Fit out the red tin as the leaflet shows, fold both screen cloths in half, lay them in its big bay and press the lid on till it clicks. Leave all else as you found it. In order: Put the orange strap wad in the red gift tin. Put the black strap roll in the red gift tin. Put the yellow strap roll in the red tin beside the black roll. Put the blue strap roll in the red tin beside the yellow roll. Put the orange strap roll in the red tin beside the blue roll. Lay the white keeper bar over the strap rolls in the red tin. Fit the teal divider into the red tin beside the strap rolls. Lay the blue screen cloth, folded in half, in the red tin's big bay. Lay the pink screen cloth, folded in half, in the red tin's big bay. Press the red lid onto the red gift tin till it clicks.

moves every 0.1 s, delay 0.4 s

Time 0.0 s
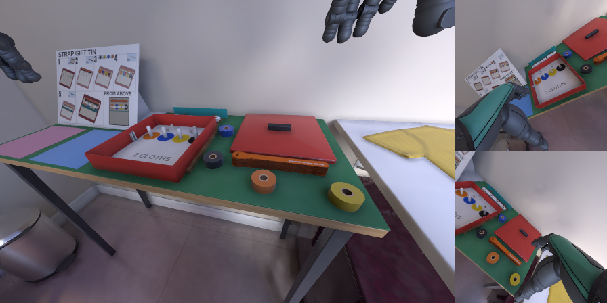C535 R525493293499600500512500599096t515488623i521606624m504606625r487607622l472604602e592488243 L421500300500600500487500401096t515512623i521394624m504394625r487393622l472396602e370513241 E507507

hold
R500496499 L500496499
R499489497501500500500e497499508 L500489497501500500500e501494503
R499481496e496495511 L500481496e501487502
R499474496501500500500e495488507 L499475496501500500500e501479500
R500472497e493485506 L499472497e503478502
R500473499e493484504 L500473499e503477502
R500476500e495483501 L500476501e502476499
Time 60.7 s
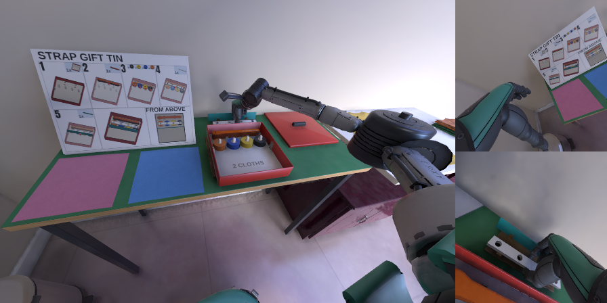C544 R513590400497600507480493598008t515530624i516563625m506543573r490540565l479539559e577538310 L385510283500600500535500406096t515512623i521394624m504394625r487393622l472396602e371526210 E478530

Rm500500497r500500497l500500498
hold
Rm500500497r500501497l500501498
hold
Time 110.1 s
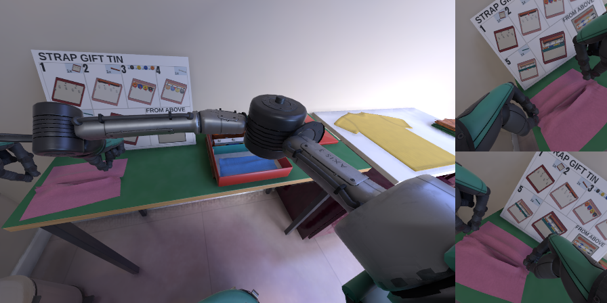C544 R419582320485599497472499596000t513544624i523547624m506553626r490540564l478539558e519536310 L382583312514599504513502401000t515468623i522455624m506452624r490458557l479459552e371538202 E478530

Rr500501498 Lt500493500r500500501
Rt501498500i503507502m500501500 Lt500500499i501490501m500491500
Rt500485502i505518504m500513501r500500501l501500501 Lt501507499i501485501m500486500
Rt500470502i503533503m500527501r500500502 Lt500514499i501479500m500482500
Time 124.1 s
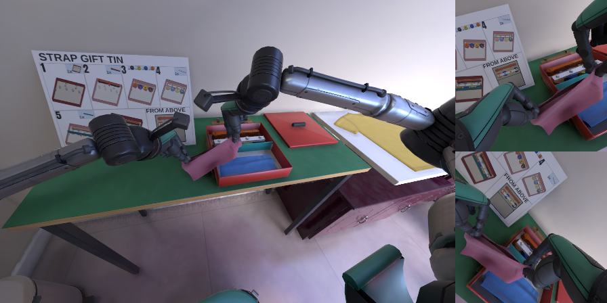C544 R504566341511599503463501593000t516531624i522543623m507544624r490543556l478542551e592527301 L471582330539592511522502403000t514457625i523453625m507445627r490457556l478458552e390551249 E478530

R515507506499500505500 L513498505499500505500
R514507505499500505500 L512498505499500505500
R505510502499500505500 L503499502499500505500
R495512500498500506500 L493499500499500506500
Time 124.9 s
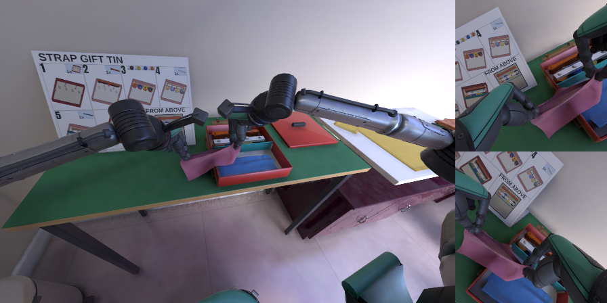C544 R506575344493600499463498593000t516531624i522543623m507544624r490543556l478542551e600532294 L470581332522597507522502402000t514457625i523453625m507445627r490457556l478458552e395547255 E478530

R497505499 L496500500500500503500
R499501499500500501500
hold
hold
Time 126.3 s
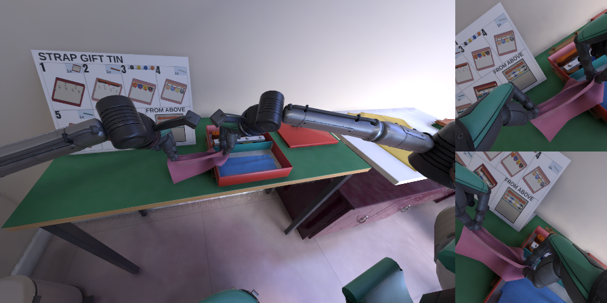C544 R498580342485599498463497593000t516531624i522543623m507544624r490543556l478542551e597534297 L461581331513599505522502402000t514457625i523453625m507445627r490457556l478458552e391544252 E478530

R489499497 L488499497
R489499496 L488499497
R489499497 L489499497
R488500497 L489500497
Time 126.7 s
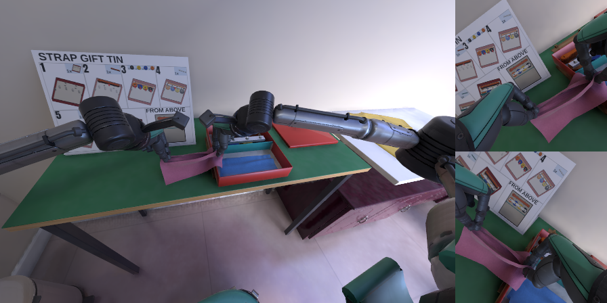C544 R493580341485599497463497593000t516531624i522543623m507544624r490543556l478542551e594534300 L457581330513599505522502402000t514457625i523453625m507445627r490457556l478458552e389544250 E478530

R488500497 L489500497
R489500497 L488500497
R489500497 L488500497
R489500497 L489500497
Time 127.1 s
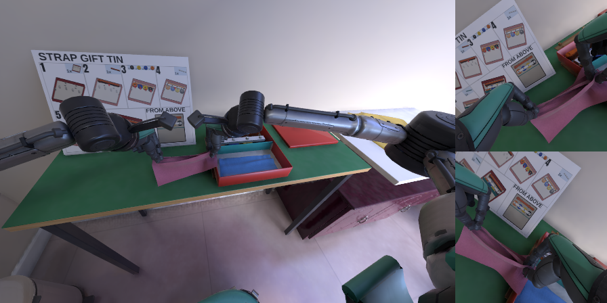C544 R488580340485599497463497593000t516531624i522543623m507544624r490543556l478542551e589534303 L451581328513599505522502402000t514457625i523453625m507445627r490457556l478458552e385544245 E478530

R489499497 L489499497
R490499497 L490499497
hold
hold
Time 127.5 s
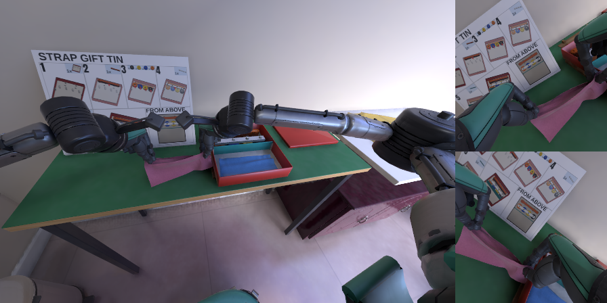C544 R483580339485599497463497593000t516531624i522543623m507544624r490543556l478542551e585534306 L447581327513599505522502402000t514457625i523453625m507445627r490457556l478458552e383544242 E478530

hold
L500500500
hold
R499500499
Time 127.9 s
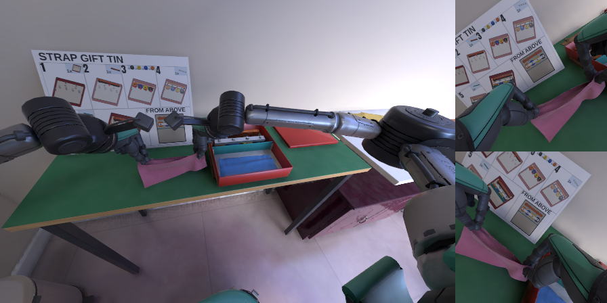C544 R480580338485599497463497593000t516531624i522543623m507544624r490543556l478542551e582535308 L443581326513599505522502402000t514457625i523453625m507445627r490457556l478458552e382544239 E478530

R496499494 L495498498
R493498488 L490497497
R486499488 L484497495e493495488
R481501492e481498509 L480499494e492494484
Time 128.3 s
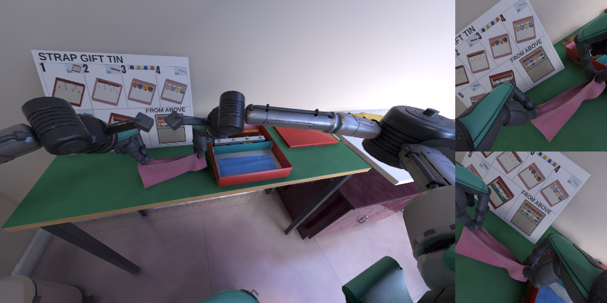C544 R479580338485599497463497593000t516531624i522543623m507544624r490543556l478542551e582535308 L443581326513599505522502402000t514457625i523453625m507445627r490457556l478458552e381544239 E478530

R478503495e478498509 L478500494
R478504497 L479499495
R478505497 L479500495
R478504497 L479500495
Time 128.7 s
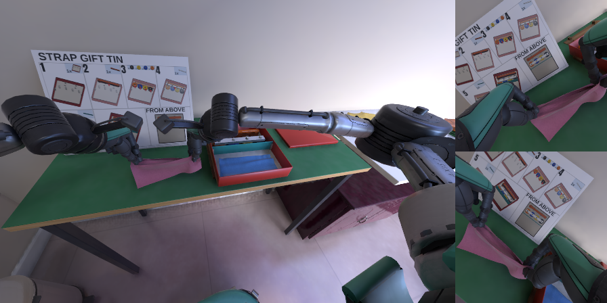C544 R474580334485599497463497593000t516531624i522543623m507544624r490543556l478542551e577534310 L437580325513599505522502402000t514457625i523453625m507445627r490457556l478458552e378543234 E478530

R477504497 L478500494
R477504497 L479499494
R479504497 L480499495
R483503498e482499503 L483499496
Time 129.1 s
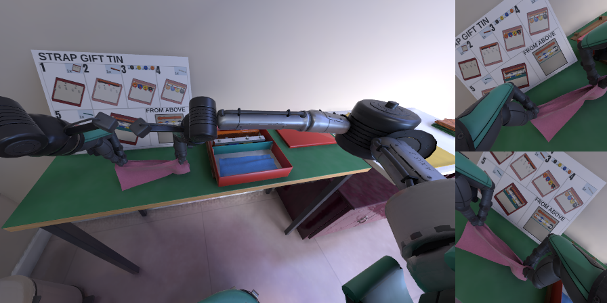C544 R464582333485599497463497593000t516531624i522543623m507544624r490543556l478542551e567535313 L428581323513599505522502402000t514457625i523453625m507445627r490457556l478458552e376542227 E478530

R490502499 L490500497
L497500499
R500500499
hold
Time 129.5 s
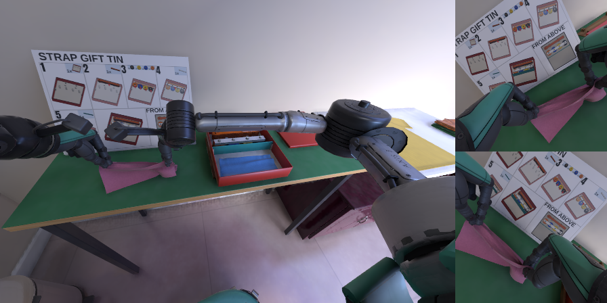C544 R456584332485599497463497593000t516531624i522543623m507544624r490543556l478542551e560536315 L420580321513599505522503402000t514457625i523453625m507445627r490457556l478458552e374541222 E478530

hold
hold
Rt501514496i499497499m499497497r499500500
Rt500508498i501506501m500506499r500498504l500500502
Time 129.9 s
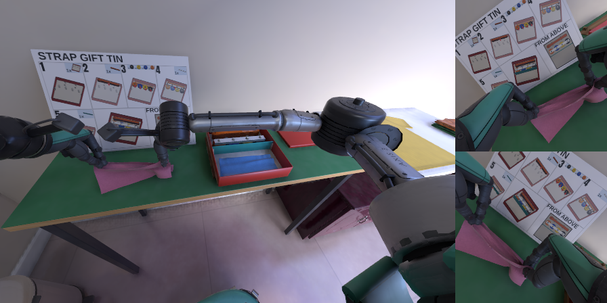C544 R454584331485599497463497593000t516531624i522543623m507544624r490543556l478542551e557536315 L418580321513599505522502402000t514457625i523453625m507445627r490457556l478458552e373541220 E478530

Rt499501500i502516502m500515501r500496505l501498506
Rt499496501i501518501m500517501r500498508l501498505
Rm499516502r500499506l500499503
Ri500509501m499509501r500501504l500500502
Ri500504500r500500502
Rl500500502
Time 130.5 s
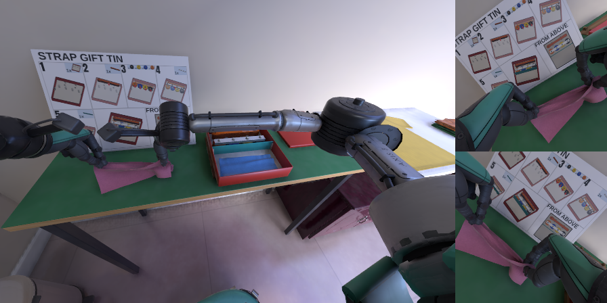C544 R454584331485599497463497593005t515534623i524554625m507554624r490540560l479540555e557536315 L418580321513599505522502402000t514457625i523453625m507445627r490457556l478458552e373541220 E478530

hold
hold
hold
R499502501500500499500l501499501
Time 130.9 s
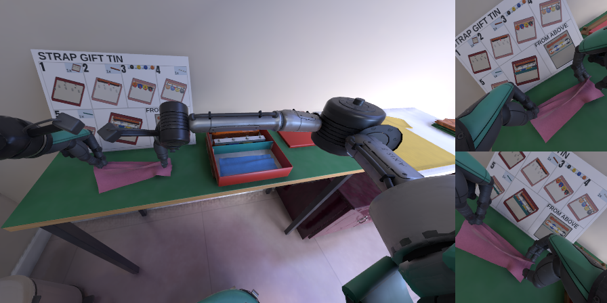C544 R454584331485599497463497593022t515528624i524565625m506566625r490540566l478540558e557536315 L418580321513599505522502402000t514457625i523453625m507445627r490457556l478458552e373541220 E478530

R499505502t500503500i500498500m500497500
R498505502501499498500t500505500i500496500m500495500
R498504502501499498500m500495500
Rt500504500i500496500m500494500
R499500501500500499500t500504500i500496500m500495500
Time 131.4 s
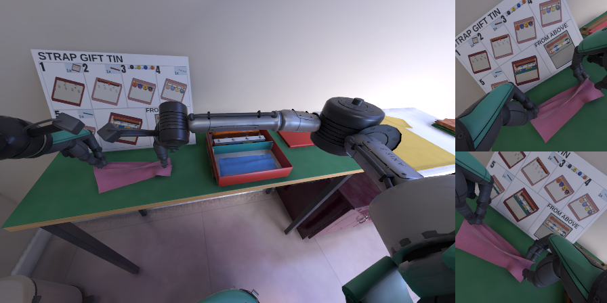C544 R454585332486599497463498593021t515529624i524565625m506565625r490540566l479539560e556536315 L418580321513599505522502402000t514457625i523453625m507445627r490457556l478458552e374541220 E478530

R498499502501500498500t500504500i500496500m500494500
R498499502t500504500i500496500m500494500
R498500501501499499500t500504500i500496500m500494500
R499500501500499499500t500504500i500496500m500494499
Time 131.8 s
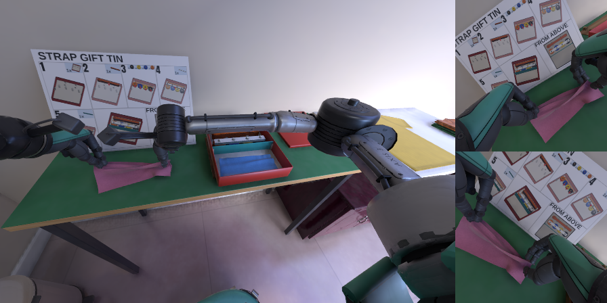C544 R454586332488599498463498593011t515534624i524561625m506559626r490540566l479539560e555536316 L418580321513599505522502402000t514457625i523453625m507445627r490457556l478458552e374541220 E478530

Rt500505500i500495500m500494499
Rt500505500i500495500
R500499500t500506500i500495500m500497500
Rt499506499i500495499
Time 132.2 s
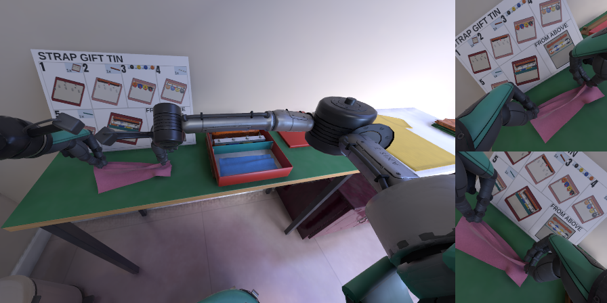C544 R453586333491600499462498592000t515539624i524555625m506551626r490540566l479539560e553536316 L418580321513599505522502402000t514457625i523453625m507445627r490457556l478458552e374541220 E478530

Rt500505498i499498499m500497498
Rt500512495i498495498m499493496r500501498l500500498
R500499500t501518493i497492497m499490495r500500497
R501492499499501503500t501520493m499490495r500500497l501500497 L498498499
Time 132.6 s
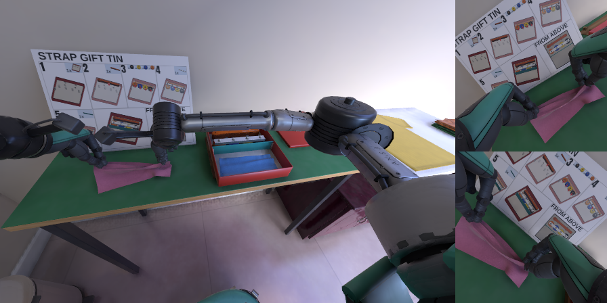C544 R453586333491600498462498592000t516541626i525551626m506549626r490540566l479539560e553536316 L418580321513599505522502402000t514457625i523453625m507445627r490457556l478458552e373541220 E478530

R502484498498502506500t501519493r500500497 L496497499
R502478498r500500497l501501497 L497496499
R501476497i497491496r500500497 L499495499
R500475498r500500497l500500498e500487500 L500493500
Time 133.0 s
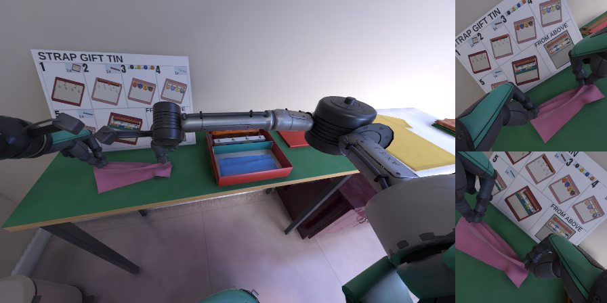C544 R453586333490600498462498592000t516543625i524550625m508548626r490540564l479539558e553536316 L418580320513599505522502402000t514457625i523453625m507445627r490457556l478458552e374541220 E478530

R500475498r500501497l500500498e500486500 L501491500
R500475498l500500498e499487500 L501487500
R501475498t498500499i499501500m498503499l500501499 L501484500
R501474498r499501502l500500502 L501481500
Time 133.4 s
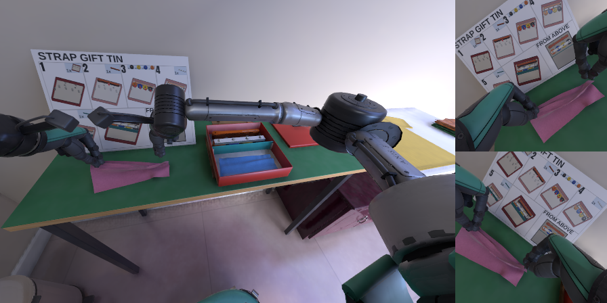C544 R453575332485599497463497593000t517543625i525550625m508548626r490540560l479540554e556533316 L417578320513599505522502402000t514457625i523453625m507445627r490457556l478458552e373540219 E478530

R500475498r500500505l500500504 L501480500
R500478498t500513495i498494497m499495497r500500502l500500501 L500481500
R500483498t500507498i499496499m500497499r500501497l501501498 L500485499e500492502
R500490499t500505499m500498500r500500497l500501498 L500491500
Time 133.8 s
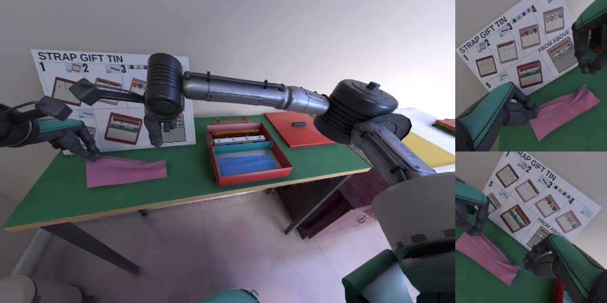C544 R453564331485599497463498593000t516542625i524551626m506550625r490541558l479540553e555527316 L417572320513599505522502402000t514457625i523453625m507445627r490457556l478458552e373539220 E478530

Ri499497499r500500499
Rt500503499i499498499m500499499r500500502l500499501
Rt500503499m500499499r500500503l501499502
Rr500500503l501499503
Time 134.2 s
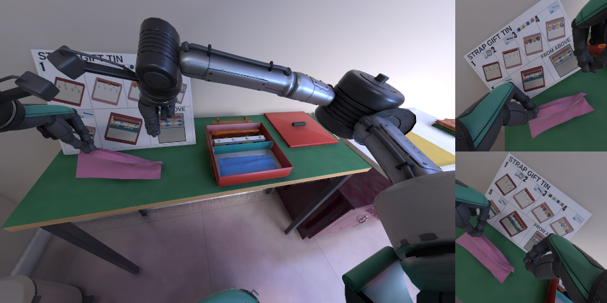C544 R453557331485599497463498593000t515544624i524551626m506550625r490542559l479541554e555525315 L417566320513599506522503402000t514457625i523453625m507445627r490457556l478458552e373536221 E478530

Rt500504498i499497499m500498499
Ri500497499m500499499l500500501
hold
Rr500500499l500500499
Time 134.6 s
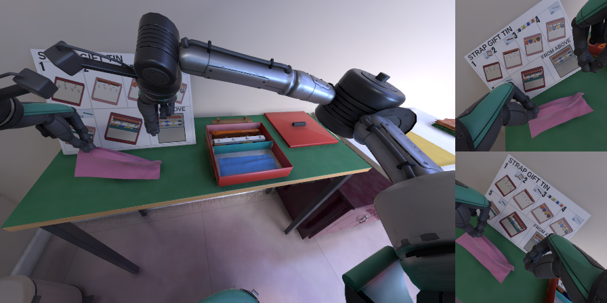C544 R453557331485599497463498593000t515543625i524551626m506550625r490541561l479540555e555525315 L417566320513599505522502402000t514457625i523453625m507445627r490457556l478458552e373536221 E478530

hold
R500502500t500503499i499498499
R500509501t500496500i500504500m500505501r500500501l500500501
R499519502t500486500i501511501m500515501r500500502l500500502
R497530503t500482500i500516500m500513500r499500503l500499504e500512501
R495537503m500513500l501499503e498513501
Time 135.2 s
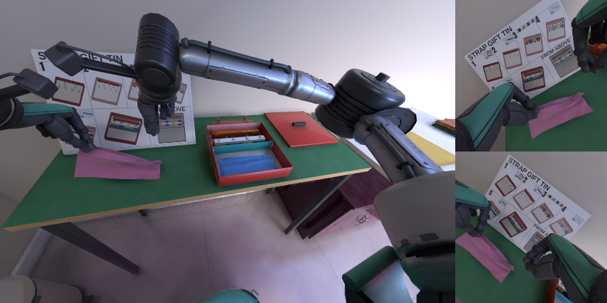C544 R453557331485599497463498593000t516543624i525551626m506551625r490541561l479540556e555525315 L417566320513599505522502402000t514457625i523453625m507445627r490457556l478458552e373536221 E478530

R491538503i499508499r500500502l500500502e494514501
R489535503i499504500
R490531503r500499501
R492527501r500499501
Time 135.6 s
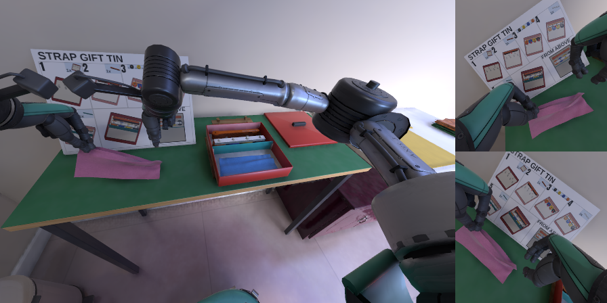C544 R452567332486599497463498593020t516529624i525563626m506563625r490541564l478539558e555528316 L417566320513599505522502402000t514457625i523453625m507445627r490457556l478458552e373536221 E478530

R495522501
R498518500l501500500
R500515500
R501512499
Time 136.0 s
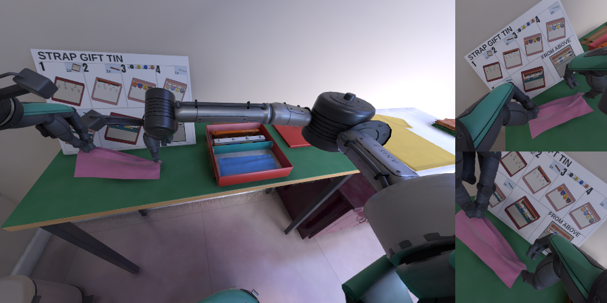C544 R448583333486599497463498593030t516524624i524569625m506569625r490540566l478539560e550536316 L417566320513599505522502402000t514457625i523453625m507445627r490457556l478458552e373536221 E478530

R501506500
hold
hold
R498499498i500499500m500499500e497496500
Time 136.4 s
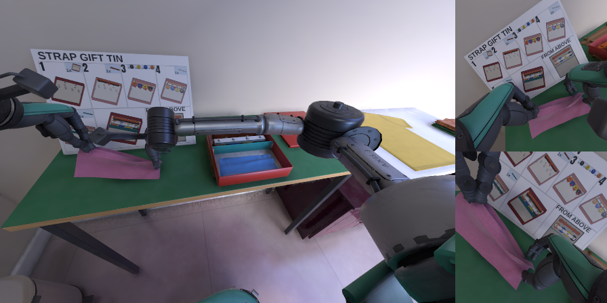C544 R447589334486599497463498593030t516524624i523569625m506569625r490540566l479539560e550539316 L417566320513599505522502402000t514457625i523453625m507445627r490457556l478458552e373536221 E478530

R496499498t500502500i500498500m500498500
R496499498t500507499i500496499m500496499r500500498l500500498
Rt499503501i500495500m500495500r500501500l500500499
R500500500t499502501i500496500m500495500r500500501l500500501
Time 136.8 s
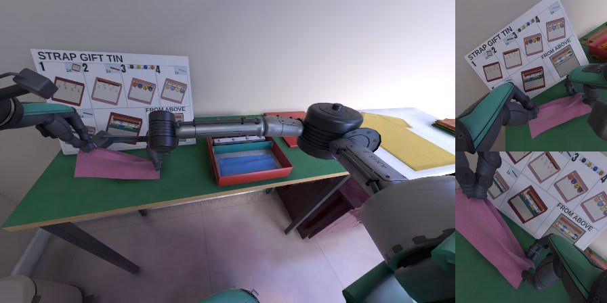C544 R447591333485599497463498593030t516524624i523569625m506569625r490540566l479539560e550539316 L417566320513599505522502402000t514457625i523453625m507445627r490457556l478458552e373536221 E478530

Rt500502500i500496500m500496500r500500501l500500501
Rt500505500i500495500m500495500
Rm500495500
Rt500504500i500496500m500495500
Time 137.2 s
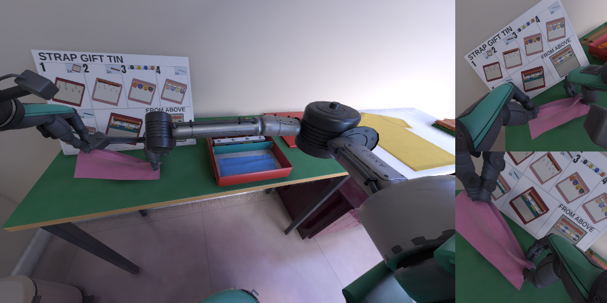C544 R446591333485599497463498593021t515528624i524565625m506565625r490540565l479539559e549539316 L417566320513599505522502402000t514457625i523453625m507445627r490457556l478458552e373536221 E478530

Rt500504500i500495500m500495500
Rt500504500i500495500m500495500
Rt500504500i500495500m500495500
Rt500505500i500495500m500495500
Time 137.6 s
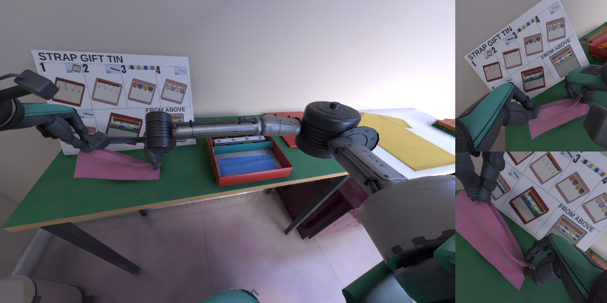C544 R446591333485599497463498593012t515533624i524560625m506559625r490540566l479539560e549539316 L417566320513599505522502402000t514457625i523453625m507445627r490457556l478458552e373536221 E478530

Rt500505500i500495500m500495500
Rt500505500i500494499m500495500
Rt500507499i500494498
Ri499496498m500497498
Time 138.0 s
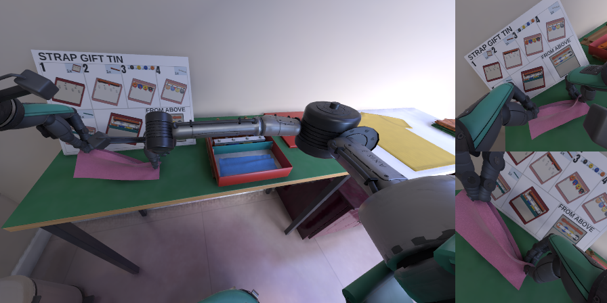C544 R446591333485599497463498593000t515538625i524553626m506552626r490540566l479539560e549539316 L417566320513599505522502402000t514457625i523453625m507445627r490457556l478458552e373536221 E478530

Rt501514496i498494498m499493496r500500498l500500499
Rt502520493i496491497m499490495r500500497l501500497
Rt502522492i496489496m498489494r500500497
Rm498489494r500500497l501501497
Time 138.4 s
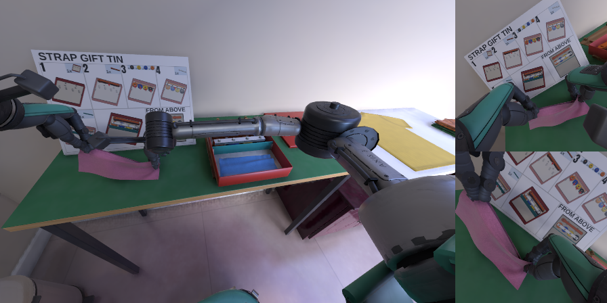C544 R446591333485599497463498593000t515538626i525550625m507550627r490540566l479539560e549539316 L417566320513599505522502402000t514457625i523453625m507445627r490457556l478458552e373536221 E478530

Rr500500497
Rr500500497l500500498
Rr500500497l500500498
Rl500500498
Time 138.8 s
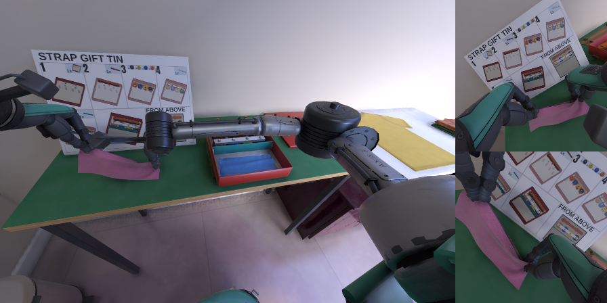C544 R446591333485599497463498593000t515538626i524549625m505549626r490540563l479539556e549539316 L417566320513599505522502402000t514457625i523453625m507445627r490457556l478458552e373536221 E478530

Rr500501497l500501498
Rl500501498
hold
Rr499501499l500501499
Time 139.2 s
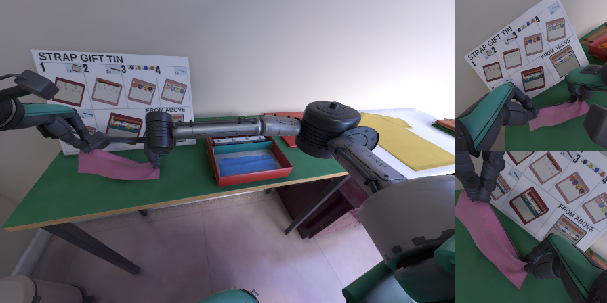C544 R446591333485599497463498593000t515538626i524549625m506549626r490540559l479540554e549539316 L417566320513599505522502402000t514457625i523453625m507445627r490457556l478458552e373536221 E478530

R501495499l500501499
R502490499r500501499 L499499500
R502485499r500501499 L497499500
R503482498 L495500499
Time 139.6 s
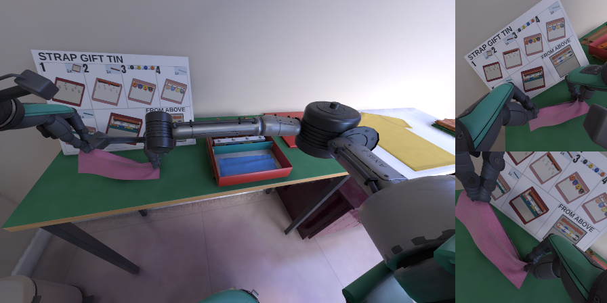C544 R446591333485599497463498593000t515538626i524549625m506549626r490541557l478541552e549539316 L417566320513599505522502402000t514457625i523453625m507445627r490457556l478458552e373536221 E478530

R503478498r500501499 L493500498
R504475499 L493500498
R503473498e503486500 L494499498
R503472497e502485500 L495499498
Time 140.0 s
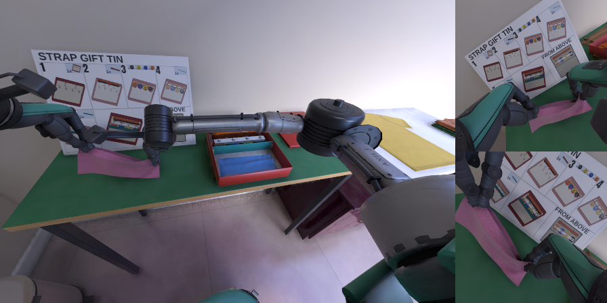C544 R447586333485599497463497593000t515538626i524549625m506549626r490542556l478542551e549537316 L417566321513599505522502402000t514457625i523453625m507445627r490457556l478458552e373536221 E478530

R503471497e502486500 L496499499
R503472497 L498501499
R502473497
R501474497m499490494
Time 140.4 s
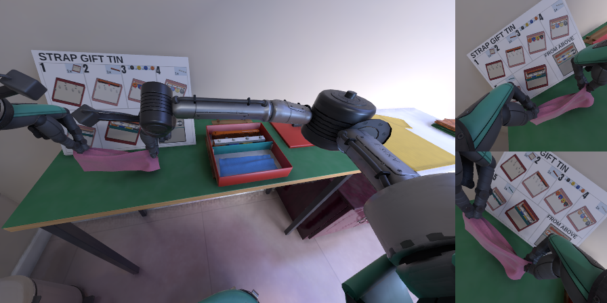C544 R448575332485599497463497593000t515538626i524549625m506549626r490543556l478542551e551533316 L414566320513599505522502402000t514457625i523453625m507445627r490457556l478458552e373536219 E478530

R501478497 L501499500
R501481497 L502499500
R500486498m501491495 L502499500
R500490499 L502500500
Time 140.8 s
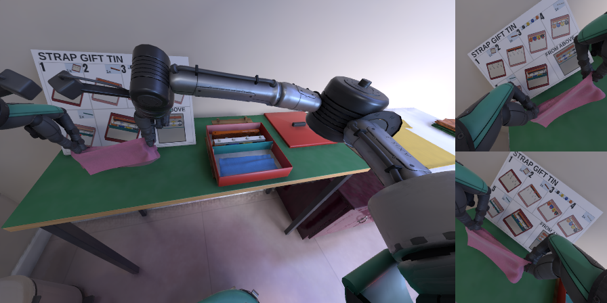C544 R449562330485599497463498593000t515538626i524549625m505549626r490543556l478542551e551527316 L413566320513599505522502402000t514457625i523453625m507445627r490457556l478458552e373536218 E478530

R500495499
hold
hold
L500499500
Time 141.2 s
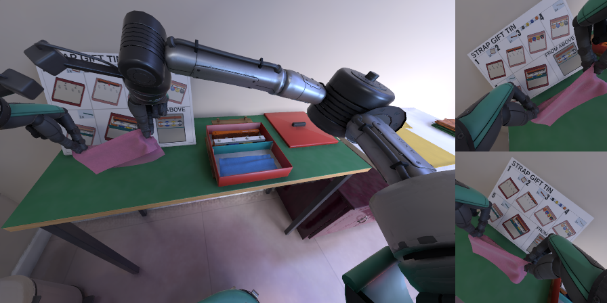C544 R449556329485599497463498593000t515539626i524549625m505548625r490543556l478542551e550524316 L413566320513599505522502402000t514457625i523453625m507445627r490457556l478458552e373536219 E478530

hold
hold
hold
hold
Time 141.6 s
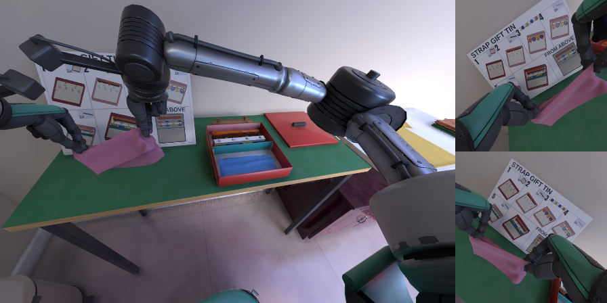C544 R449555329485599497463498593000t515539626i524549625m505548626r490543556l478542551e550524316 L414566320513599505522502402000t514457625i523453625m507445627r490457556l478458552e373536219 E478530

hold
hold
hold
hold
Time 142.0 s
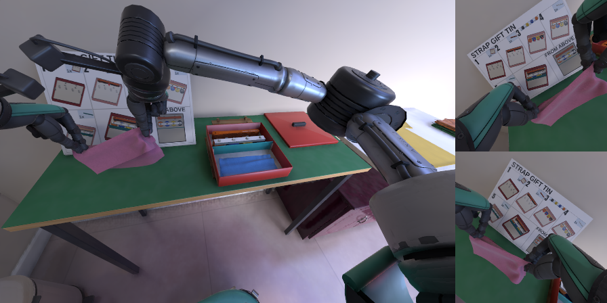C544 R449555329485599497463498593000t515539626i524549625m505548626r490543556l478542551e550524316 L414566320513599505522502402000t514457625i523453625m507445627r490457556l478458552e373536219 E478530

hold
R510495500500501500500 L509494500
R520491500e519494498 L519489501500501500500
R532486501 L532484503
R541483501499501500500 L541482503499501500500
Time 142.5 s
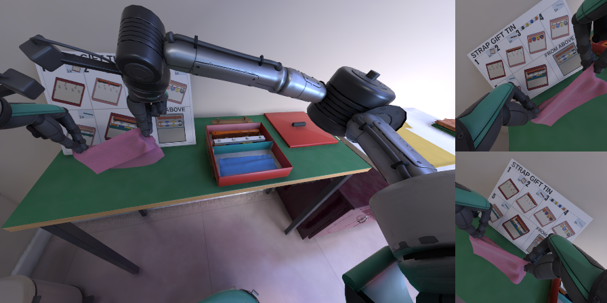C544 R449555329485599497463498593000t515539626i524549625m505548626r490543556l478542551e550524316 L414566320513599505522502402000t514457625i523453625m507445627r490457556l478458552e373536219 E478530

R547485502 L546484503
R549489503499501499500 L548488504500501500500
R549495503 L549493504500501500500e515494534
R549498503500501500500e547503480 L549497503e517493533
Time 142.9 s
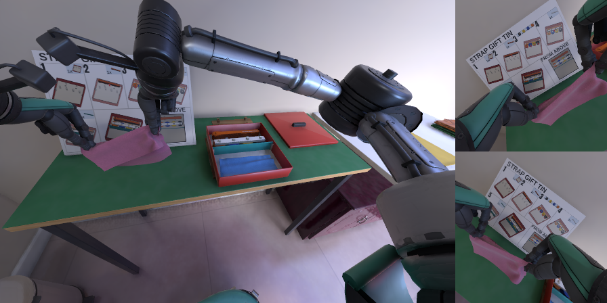C544 R457552330485599497464497593000t515539626i524549625m505548626r490543556l478542551e558523315 L421562320513599505521502402000t514457625i523453625m507445627r490457556l478458552e374535224 E478530

R550500503499501500500 L549500504500501500500e520495533
R550499503499501499500 L550500504500502500500e523496533
R549501503499501499500 L550502503e526497533
R549501504 L549501504500501499500e529496532
